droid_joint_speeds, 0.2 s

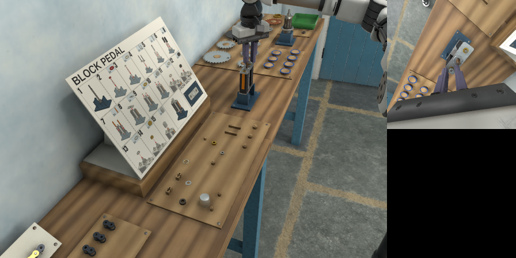R joints 85 92 -84 90 92 -96 -133, 668 -355 144, 0 0 -100, 66 75 0, 16. Torso joints 686. Camera 354 624 643, 39 -69 -61, -89 -45 -7

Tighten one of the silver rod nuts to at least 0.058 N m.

[0.00, 0.00, 0.00, 0.00, 0.00, 0.00, -0.03, 0.85, 0.000]
